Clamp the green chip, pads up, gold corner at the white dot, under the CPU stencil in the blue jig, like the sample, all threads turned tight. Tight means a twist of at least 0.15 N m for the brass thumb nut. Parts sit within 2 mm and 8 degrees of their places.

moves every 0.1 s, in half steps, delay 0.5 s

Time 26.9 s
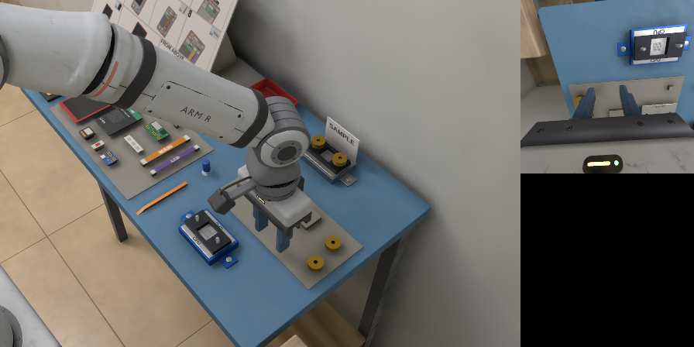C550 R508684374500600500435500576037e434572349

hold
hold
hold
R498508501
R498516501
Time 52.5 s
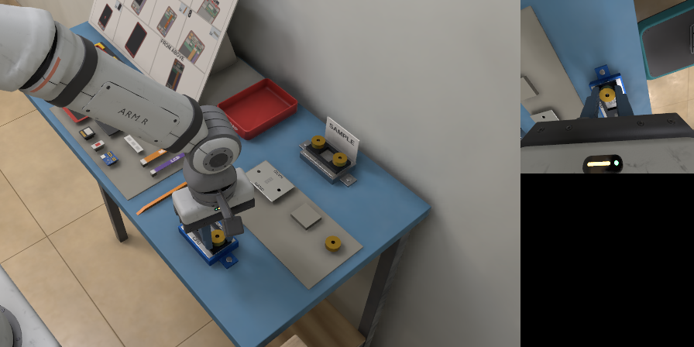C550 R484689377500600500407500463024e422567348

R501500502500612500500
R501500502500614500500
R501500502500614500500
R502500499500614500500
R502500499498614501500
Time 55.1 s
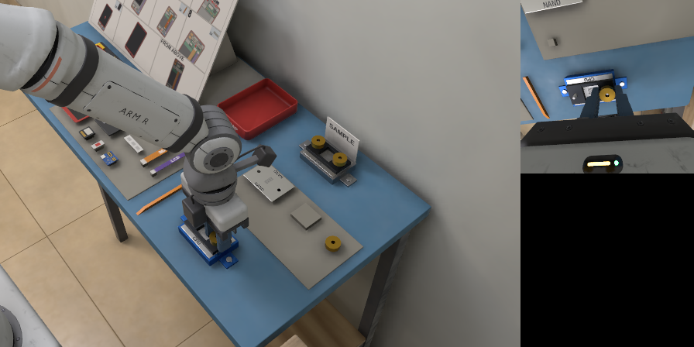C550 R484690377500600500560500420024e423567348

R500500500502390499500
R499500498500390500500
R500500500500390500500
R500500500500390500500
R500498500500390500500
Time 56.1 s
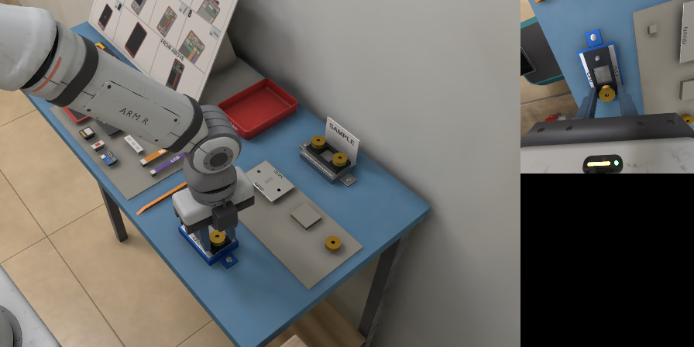C550 R484690377500600500580500560033e422567348

R500500500502390499500
R500500500502390499500
R499500498500390500500
R500500500500390500500
R500500500500390500500
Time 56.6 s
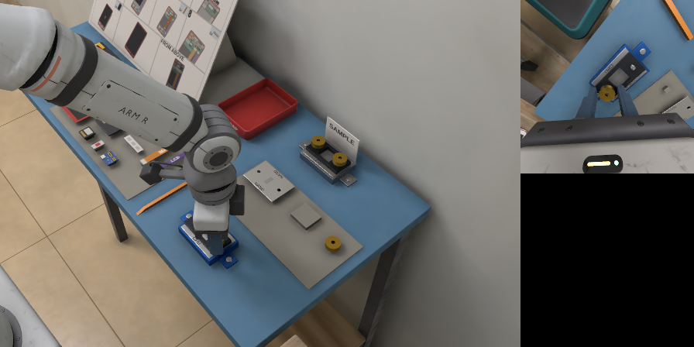C550 R484689377500600500492500600033e423567348

R500500500502390499500
R500500500502390499500
R500498500502392499500
R500498500500392500500
R500500500500390500500
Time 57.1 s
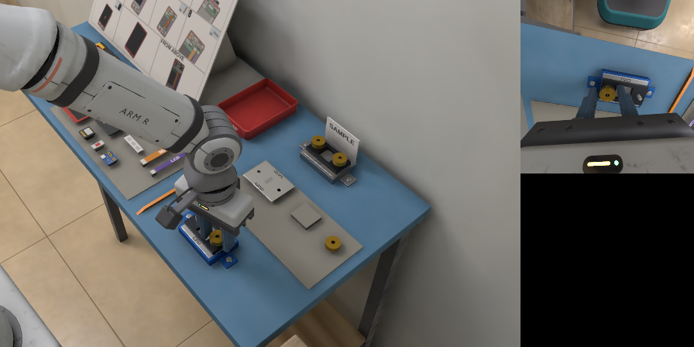C550 R484690377499600500411499546033e423567348

R500500500502390499500
R500500500502390499500
R499500498502390499500
R500500500500396500500
R500498500500434500500
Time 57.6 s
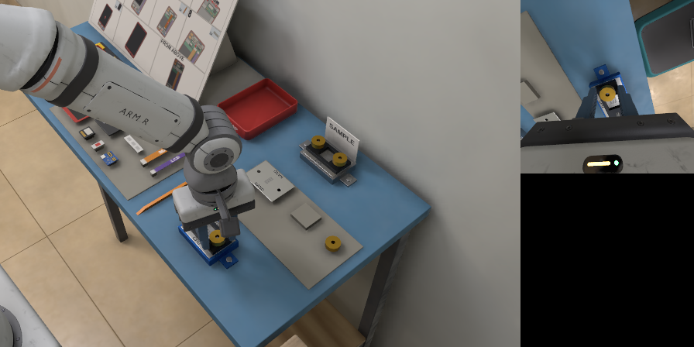C550 R484689377499600500413500451033e423567348

hold
R500500500
hold
R500500500500502500485
R500500500499506498500
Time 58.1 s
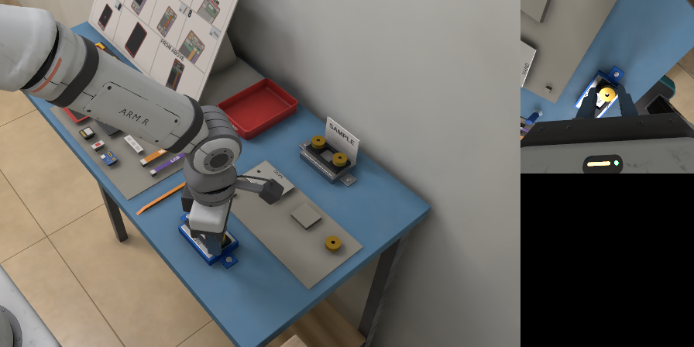C550 R484690377499600500494500400033e423567348

R500500500499516498500
R500500500500554500500
R500500500500592500500
R500500500500610500500
R500500500500612500492
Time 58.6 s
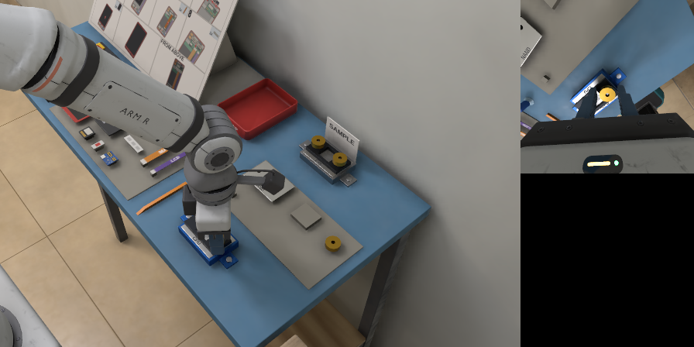C550 R484690377500600500503500400027e423567349

R500500500500614500500
R500500500500614500500
R500500500500614500500
R500500500500614500500
R500500500500614500500
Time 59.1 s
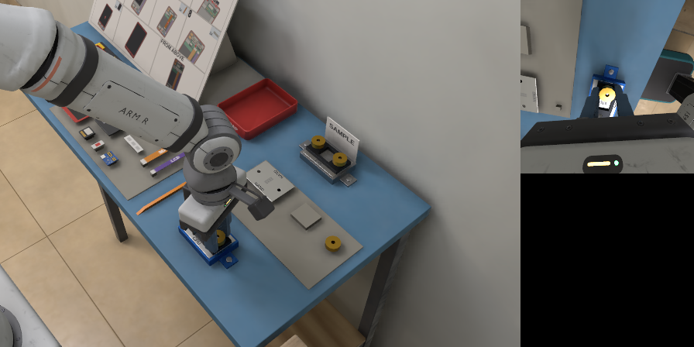C550 R484690377500600500440500420025e423567348

R500500500500614500500
R500500500500614500500
R500500500500614500500
R500500500500614500500
R500500500500614500500
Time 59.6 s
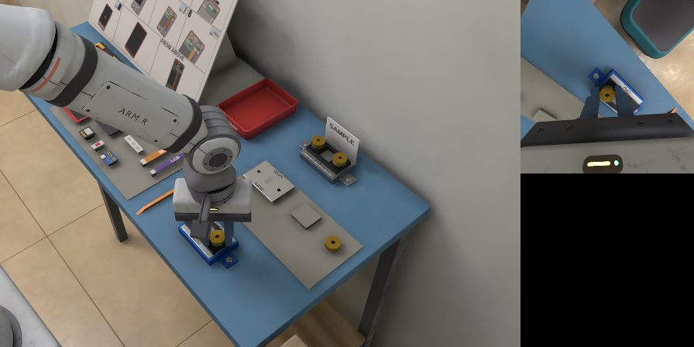C550 R484690377500600500402500521025e422567348

R502500499501614502500
R502500499501614502500
R502500499500614500500
R502500499500610500500
R502500499500590500500
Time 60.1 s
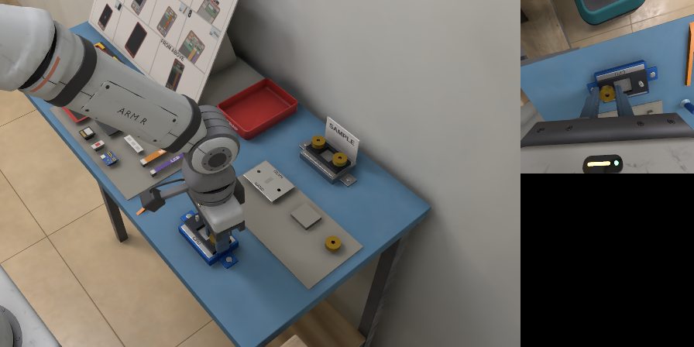C550 R484690377501600500459500591025e422567348

R502500499500570500500
R502500499498560501500
R502500499498558501500
R502500499500556500500
R502500499500556500500
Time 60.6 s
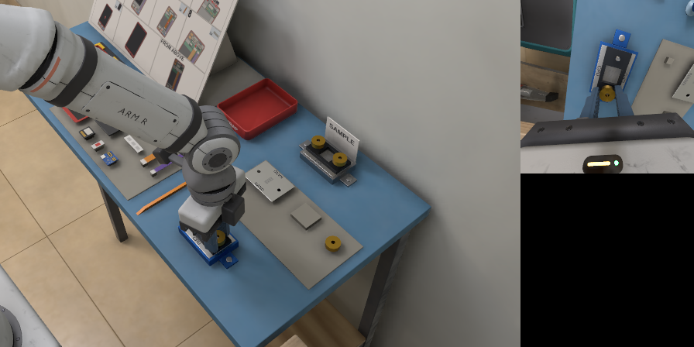C550 R484690377500600500556499583025e422567348

R502500499500558500500
R502500499500556500500
R502500499500542500500
R502500499500528500500
R500500500500494500500
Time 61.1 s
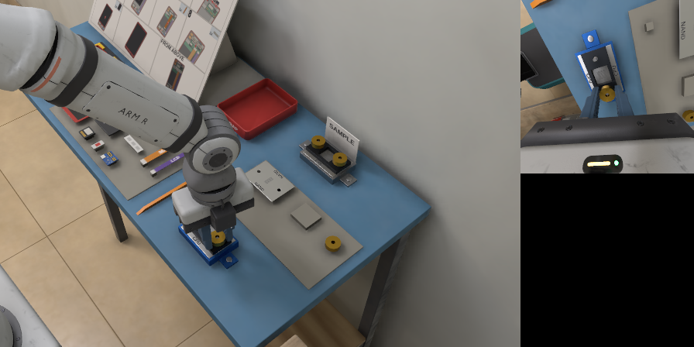C550 R484690377500600500591500542025e422567348

R500500500500484500500
hold
hold
hold
R500500500500500500512
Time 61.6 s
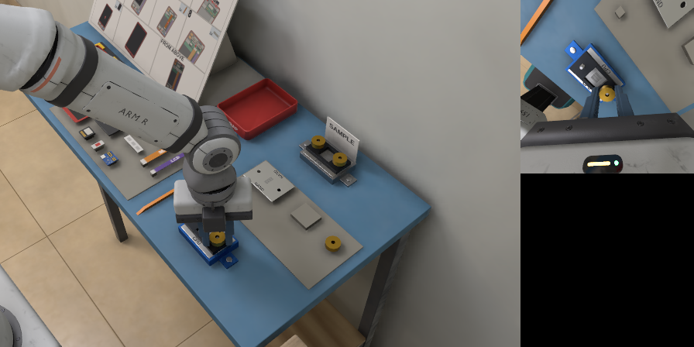C550 R484690377500600500600500507025e422567348

hold
hold
hold
R502494499500498500500
R507476500500496500500
R521464501500486500500
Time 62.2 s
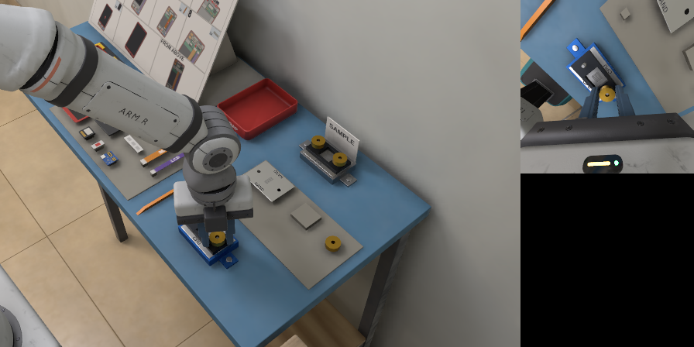C550 R484690377500600500599500514031e422567348

R547470502500466500500
R570486502500446500500
R577496502500430500500
R577498502500418500500
R578500503500410500500
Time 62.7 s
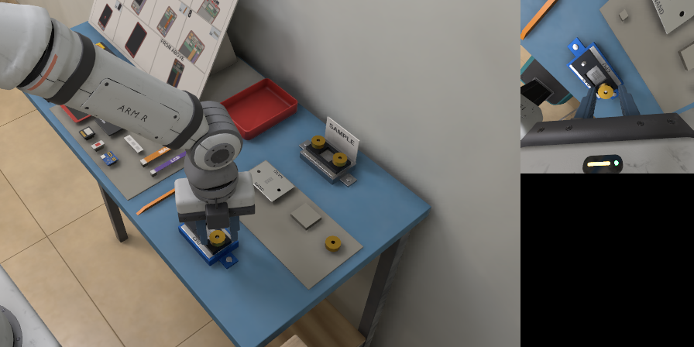C550 R485687377500600500599500516036e422567348

R580502502500406500500
R578500501502406499500
R577500502500406497500
R577504502500410497500
R572512503499418498500
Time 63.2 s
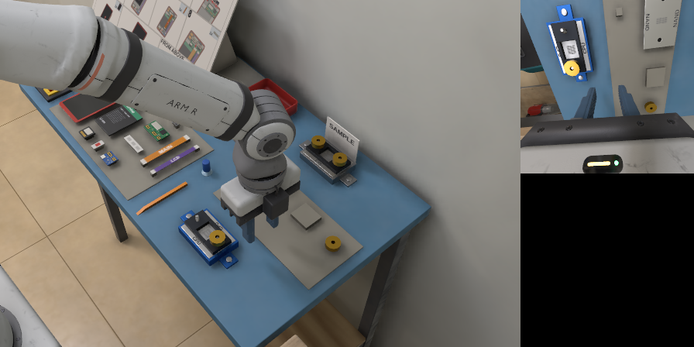C550 R505684378500600500567500574036e434572350

R557526502500430500500
R537532502500444500500
R517526499502468499500
R506516498
R499506498499498498500
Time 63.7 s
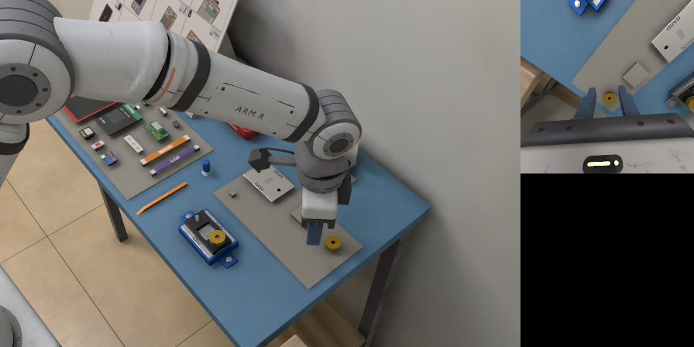C550 R524684378500600500498500600036e446579352

R500502500
hold
hold
R500508500
R499516498501502502500
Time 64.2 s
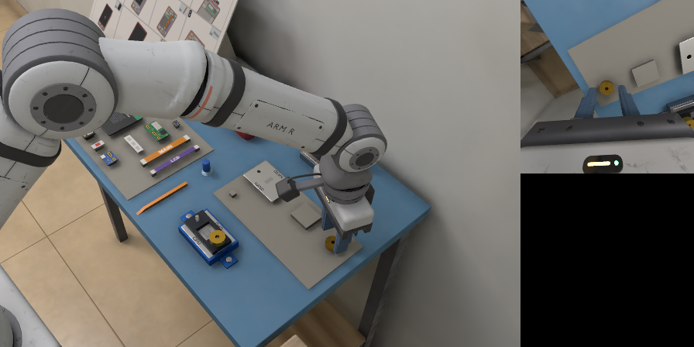C550 R531690379500600500465500594036e454586354

R499522498
R500522500
R500512500
R500504500
hold
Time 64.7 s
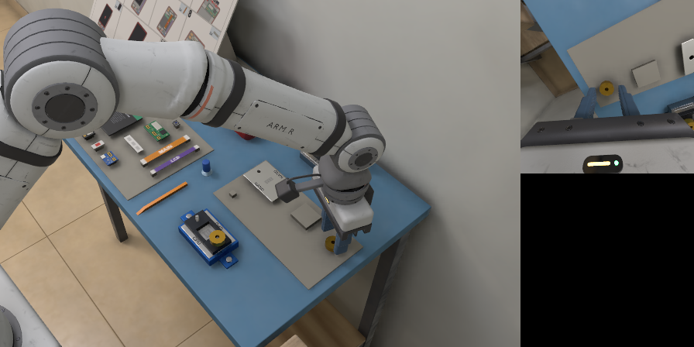C550 R531691379500600500465500593036e454586354

hold
R500500500500500500483
hold
hold
hold
hold
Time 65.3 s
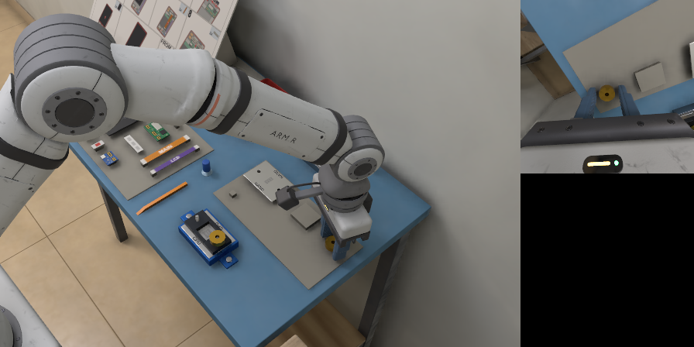C550 R531695379500600500465500594036e456587354

hold
R500496500500500500494
R500478500
R496456501500496500500
R471444505500488500500
R442446509500478500500
R417464513500470500500
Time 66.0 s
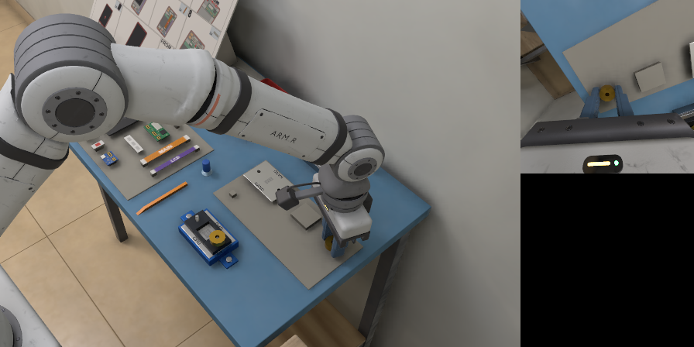C550 R531695379499600500465500594025e456587354

R404486515500464500500
R401498518500460500500
R399500519500458500500
R398498517500458500500
R399498516501458502500
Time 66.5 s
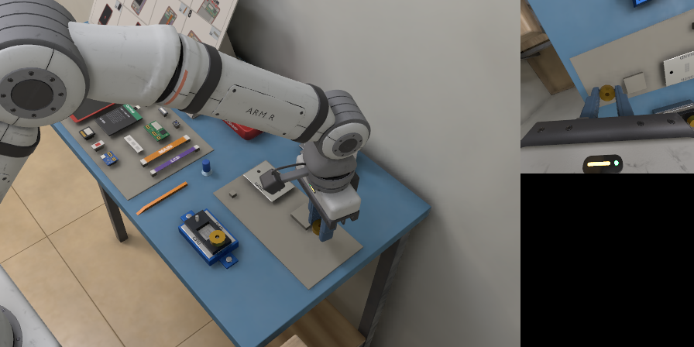C550 R523684380500600500455500589025e448581353

R401500515501460502500
R407502516500464500500
R424504513498468501500
R444506510500474503500
R469508506501484502500
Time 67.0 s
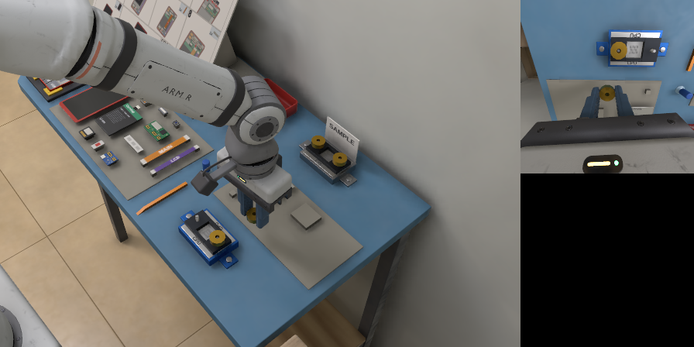C550 R496683384501600500425501567025e430571352

R484508502
hold
hold
hold
R500504500
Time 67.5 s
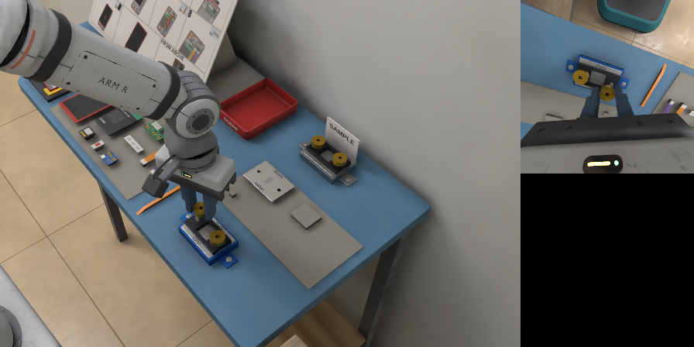C550 R476685387500600500409500542025e417566350

R498508501
R498510501498500501500
R500510500
hold
hold
hold
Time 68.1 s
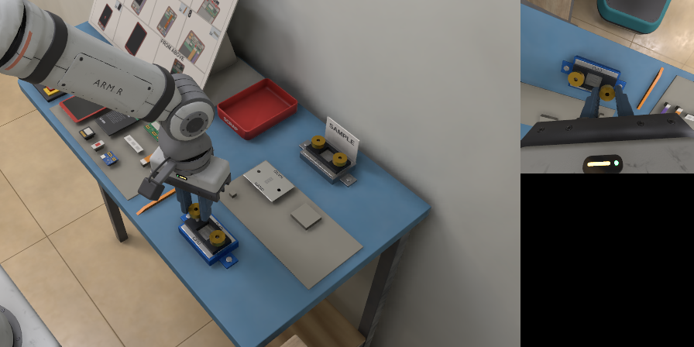C550 R475686388500600500409500541025e416566350

R500504500500506500500
R500506500500510500500
R500504500
R500502500500510500500
R500500500500544500500
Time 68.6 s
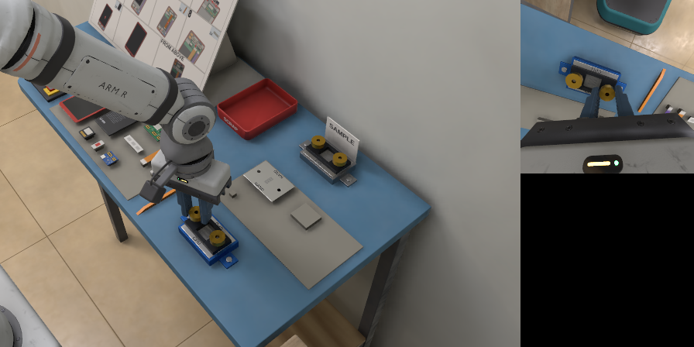C550 R475688388500600500409500541025e417566351

R500500500500582500500
R500500500500600500500
R500500500500604500500
R500500500499604498500
R500500500499606498500
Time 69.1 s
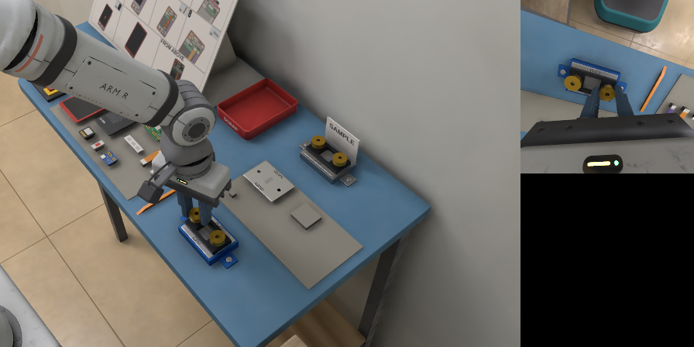C550 R475689388500600500412500547025e418566351

R500500500500606500500
R500500500500604500500
R500500500500604500500
R500500500500604500500
R500500500500606500500
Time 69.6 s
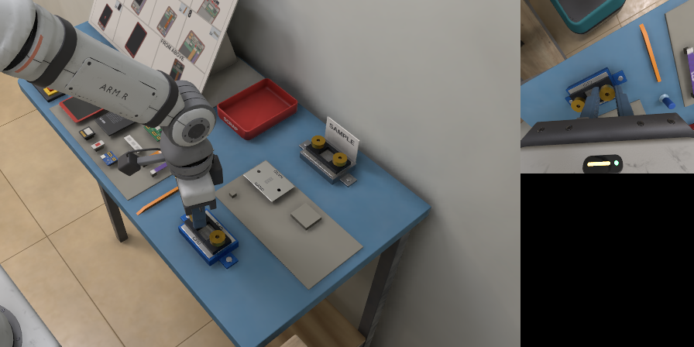C550 R475689388500600500478500597025e418566351

R500500500500606500500
R500500500500606500500
R500500500500604500500
R500500500500604500500
R500500500500604500500
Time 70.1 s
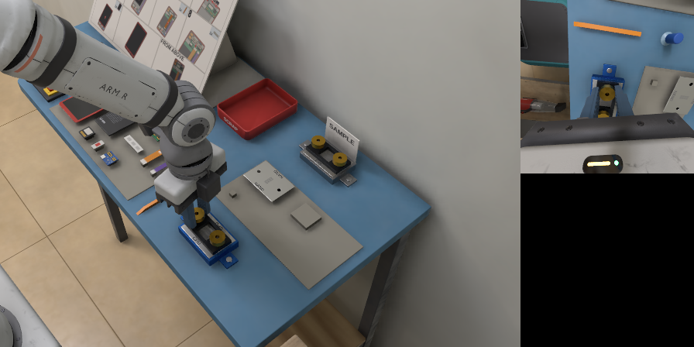C550 R475689388500600500567500574024e418566351

R500500500500606500500
R501500502500598500500
R501500502500562500500
R501500502500524500500
hold
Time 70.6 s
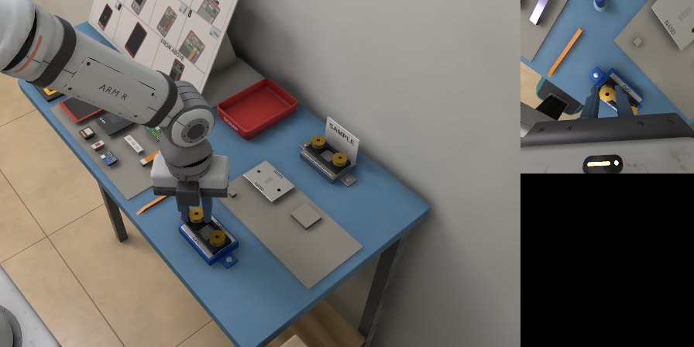C550 R475689388500600500599500488024e418566351

hold
R501500502500494500510
R501500502500482500508
R501500502500444500500
R500500500500408500500
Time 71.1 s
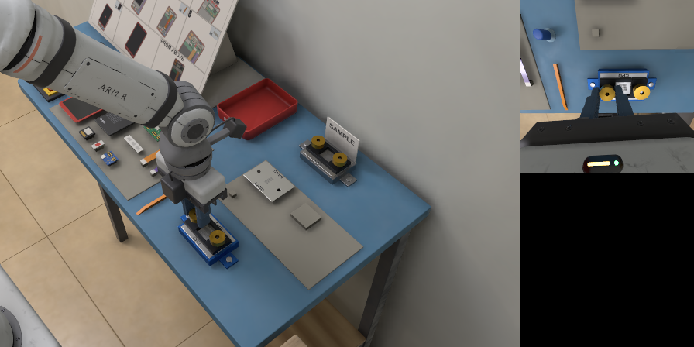C550 R475689388500600500570500429024e418566351

R499500498500390500500
R500500500500386500500
R500500500500386500500
R500500500501386502500
R500498500501386502500
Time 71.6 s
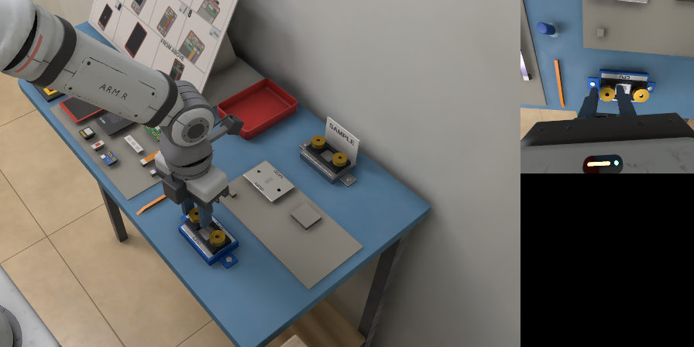C550 R475689388500600500587500450032e418566351

R500500500500386500500
R500500500500386500500
R500500500500388500500
R500500500500388500500
R500500500500386500500
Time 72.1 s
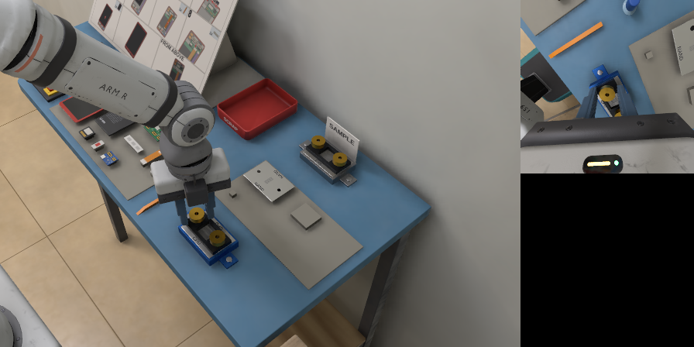C550 R475689388500600500592500540032e418566351

R500498500500386500500
R500500500500386500500
R499500498500386500500
R500500500500386500500
R500498500500388500500
